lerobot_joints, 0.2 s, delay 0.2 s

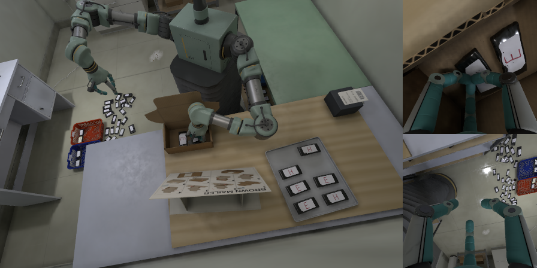R joints 127 53 -116 102 -103 109 -77, 465 -315 1059, 0 0 -100, -6 -100 0, 50, tips 0 -33 147, 28 16 147, -29 16 147. L joints 72 45 -78 126 -140 109 -7, 413 159 860, 9 -11 -99, 62 -77 14, 0, tips 0 10 133, 5 -2 134, -5 -2 133. Torso joints 326. Base. Camera 698 496 1785, -30 -32 -90, -52 84 -13
{"right_j1.pos": 127.4, "right_j2.pos": 52.6, "right_j3.pos": -116.5, "right_j4.pos": 102.3, "right_j5.pos": -102.8, "right_j6.pos": 108.7, "right_j7.pos": -77.0, "right_grip.pos": 35, "right_thumb_x.pos": 0.0, "right_thumb_y.pos": -33.0, "right_thumb_z.pos": 146.7, "right_index_x.pos": 28.4, "right_index_y.pos": 16.5, "right_index_z.pos": 147.0, "right_middle_x.pos": -28.8, "right_middle_y.pos": 16.3, "right_middle_z.pos": 147.2, "left_j1.pos": 72.0, "left_j2.pos": 44.5, "left_j3.pos": -78.2, "left_j4.pos": 126.2, "left_j5.pos": -140.0, "left_j6.pos": 108.9, "left_j7.pos": -6.9, "left_grip.pos": 0, "left_thumb_x.pos": 0.0, "left_thumb_y.pos": 10.4, "left_thumb_z.pos": 132.5, "left_index_x.pos": 5.3, "left_index_y.pos": -2.1, "left_index_z.pos": 134.0, "left_middle_x.pos": -5.4, "left_middle_y.pos": -1.6, "left_middle_z.pos": 133.1, "t1.pos": 325.7, "forward.pos": 0.0, "left.pos": 0.0, "turn_left.pos": 0.0}

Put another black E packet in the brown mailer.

{"right_j1.pos": 127.3, "right_j2.pos": 52.6, "right_j3.pos": -116.5, "right_j4.pos": 102.3, "right_j5.pos": -102.9, "right_j6.pos": 108.7, "right_j7.pos": -77.1, "right_grip.pos": 35, "right_thumb_x.pos": 0.0, "right_thumb_y.pos": -34.0, "right_thumb_z.pos": 146.8, "right_index_x.pos": 28.2, "right_index_y.pos": 16.7, "right_index_z.pos": 147.5, "right_middle_x.pos": -29.2, "right_middle_y.pos": 16.4, "right_middle_z.pos": 147.0, "left_j1.pos": 72.0, "left_j2.pos": 44.5, "left_j3.pos": -78.2, "left_j4.pos": 126.2, "left_j5.pos": -140.0, "left_j6.pos": 109.0, "left_j7.pos": -6.9, "left_grip.pos": 30, "left_thumb_x.pos": 0.0, "left_thumb_y.pos": 30.7, "left_thumb_z.pos": 133.6, "left_index_x.pos": 26.9, "left_index_y.pos": -15.8, "left_index_z.pos": 132.4, "left_middle_x.pos": -26.7, "left_middle_y.pos": -15.0, "left_middle_z.pos": 132.4, "t1.pos": 325.7, "forward.pos": -0.1, "left.pos": 0.1, "turn_left.pos": 0.0}
